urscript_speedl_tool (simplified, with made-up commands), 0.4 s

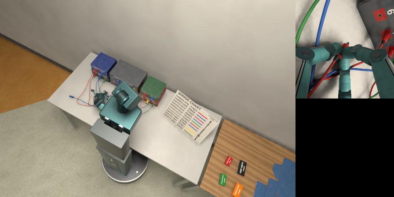R -269 1621 891, 38 56 73, 90 -42 -14, 4, tips 0 -14 152, 3 2 147, -12 7 152. Base. Camera 2449, 7 88 47, 100 -8 0

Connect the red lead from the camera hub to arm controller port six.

speedl(in_tool([0.028, 0.018, -0.033, 0.02, 0.01, -0.02]), a=5)
rq_move(255)
set_thumb([0.000, 0.000, 0.000])
set_index([0.000, 0.000, 0.000])
set_middle([0.000, 0.000, 0.000])
set_base([0.000, 0.000, 0.000])
